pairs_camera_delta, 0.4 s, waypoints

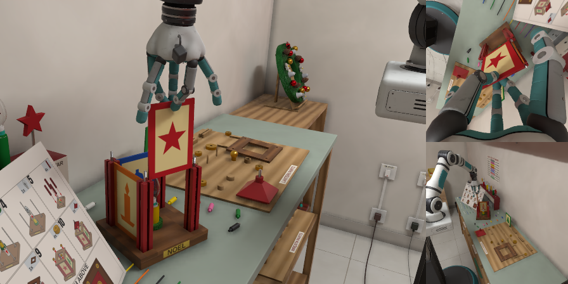R -77 -75 777, -11 89 43, -68 -39 63, 0, tips 0 -7 146, 89 -29 145, 6 7 148, -5 7 148, -89 -29 145. Base. Camera 526, 6 -94 -34

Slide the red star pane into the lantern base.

position x=+2 y=-4 z=-1 rotation rx=-1.0 ry=-1.7 rz=+2.2 grip=+23 thumb thumb_x=+4 thumb_y=+23 thumb_z=-16 index index_x=+0 index_y=+0 index_z=+0 middle middle_x=-18 middle_y=-20 middle_z=-19 ring ring_x=+18 ring_y=-28 ring_z=-26 little little_x=+0 little_y=-1 little_z=+0 | base forward=+0 left=+0 turn_left=+0.0
